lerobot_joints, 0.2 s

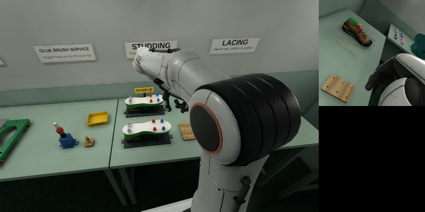R joints -8 5 104 -67 103 83, 526 -62 269, 0 1 -100, -17 -99 -1, 43, tips 21 34 177, 34 99 178, 9 99 178, -14 57 94, -30 56 84. Torso joints 538. Base. Camera 22 138 761, 73 -17 -67, -22 -97 0
{"j1.pos": -8.5, "j2.pos": 5.1, "j3.pos": 103.6, "j4.pos": -66.6, "j5.pos": 103.0, "j6.pos": 83.2, "grip.pos": 32, "thumb_x.pos": 21.3, "thumb_y.pos": 34.3, "thumb_z.pos": 176.7, "index_x.pos": 34.1, "index_y.pos": 99.0, "index_z.pos": 177.9, "middle_x.pos": 9.2, "middle_y.pos": 98.9, "middle_z.pos": 178.3, "ring_x.pos": -13.9, "ring_y.pos": 56.9, "ring_z.pos": 94.3, "little_x.pos": -30.1, "little_y.pos": 55.5, "little_z.pos": 84.3, "t1.pos": 537.6, "forward.pos": 0.0, "left.pos": 0.0, "turn_left.pos": 0.0}

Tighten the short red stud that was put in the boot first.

{"j1.pos": -7.4, "j2.pos": 4.2, "j3.pos": 104.5, "j4.pos": -67.2, "j5.pos": 101.7, "j6.pos": 82.5, "grip.pos": 32, "thumb_x.pos": 21.5, "thumb_y.pos": 33.8, "thumb_z.pos": 176.8, "index_x.pos": 34.1, "index_y.pos": 99.1, "index_z.pos": 177.9, "middle_x.pos": 9.2, "middle_y.pos": 99.0, "middle_z.pos": 178.2, "ring_x.pos": -14.0, "ring_y.pos": 56.9, "ring_z.pos": 94.3, "little_x.pos": -30.6, "little_y.pos": 55.7, "little_z.pos": 84.1, "t1.pos": 537.6, "forward.pos": -0.1, "left.pos": -0.1, "turn_left.pos": 0.0}
